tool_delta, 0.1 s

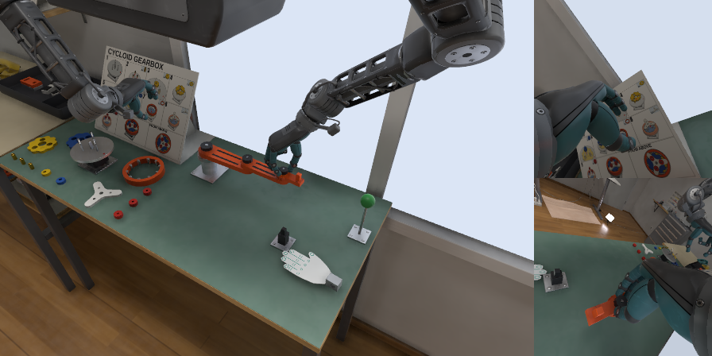R 43 625 753, 0 100 0, -99 0 -14, 17, tips 14 29 124, 24 60 125, 7 61 125, -10 41 58. L -347 537 936, 15 85 51, -24 53 -82, 52, tips 15 -14 124, 24 -81 126, 7 -80 125, -10 -40 66. Base. Camera 1555, 0 66 75, 100 0 0

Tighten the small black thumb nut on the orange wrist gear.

R498502499500500518485t502518495i498493498m500494497r500501498 L499500500500500500501t500500500i500500500m500500500r500500500 B500500500
